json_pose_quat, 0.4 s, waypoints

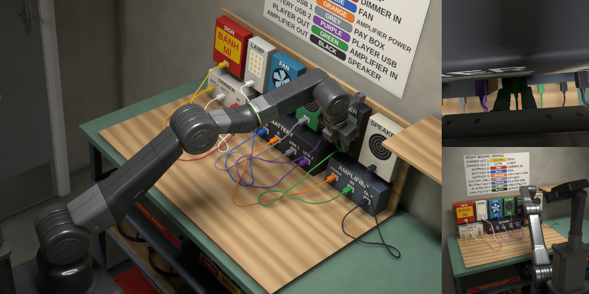R 833 -238 173, 42 1 -91, 1 -100 0, 15. Base. Camera -457 -1137 1357, 53 58 -63, 77 -63 7
{"arm": {"position": [0.833, -0.238, 0.173], "rotation": [0.004, -0.976, -0.006, -0.216], "gripper": 0.015}, "base": [0.000, 0.000, 0.000]}

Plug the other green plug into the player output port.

{"arm": {"position": [0.833, -0.239, 0.173], "rotation": [0.002, -0.976, -0.005, -0.216], "gripper": 0.031}}
